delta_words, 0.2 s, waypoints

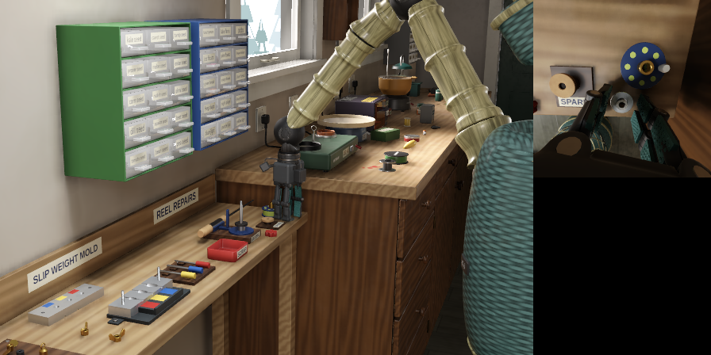R 63 582 2018, -1 100 1, 59 -1 81, 44. Camera 606, 0 23 97, 100 -1 0

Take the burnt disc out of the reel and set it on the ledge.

R left 1 up 14 near 1 tipaway 0
